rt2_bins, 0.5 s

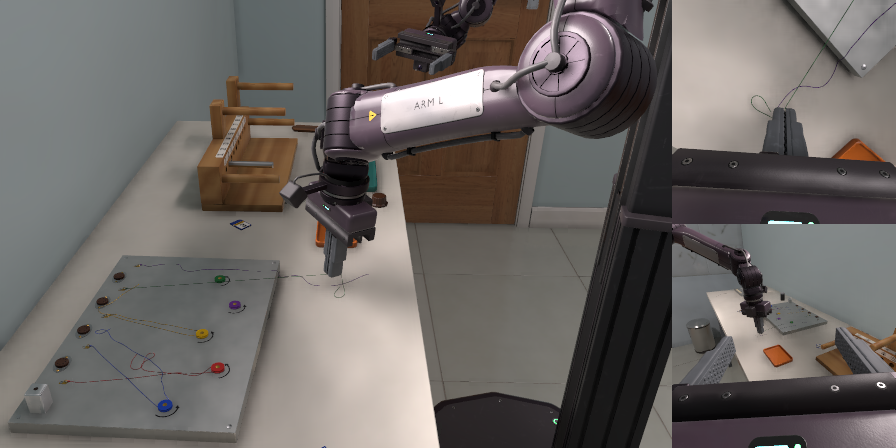R 327 -234 1039, 25 96 -7, 96 -25 10, 110. L 341 193 831, 11 -1 -99, 77 -64 9, 1. Base. Camera 113 944 1327, 25 -84 -48, -96 -29 0

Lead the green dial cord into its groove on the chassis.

0 128 128 128 128 128 128 0 143 103 131 122 127 150 244 128 128 128
